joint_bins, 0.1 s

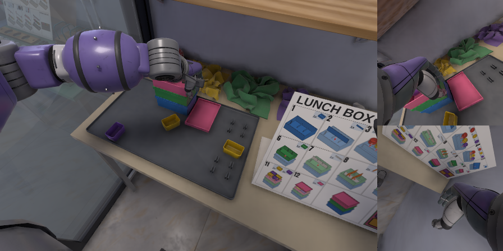R joints -13 147 23 132 114 -78 71, 261 -272 281, -79 -26 -55, 60 -48 -64, 46, tips 15 16 124, 21 78 125, 4 78 125, -12 79 122. L joints 85 56 -78 114 34 -65 67, 534 192 164, 10 -1 -99, -99 0 -10, 19, tips 15 -30 124, 24 -64 126, 7 -64 126, -10 -40 66. Torso joints 468. Base. Head 24 54. Camera 135 30 567, 54 24 -81, 41 -91 0

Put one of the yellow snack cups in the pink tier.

129 128 128 128 128 128 128 122 128 128 128 128 128 128 128 128 128 128 128 128 125 120 125 133 120 122 135 51 128 128 128 128 128 128 128 128 128 128 128 128 128 128 128 128 128 128
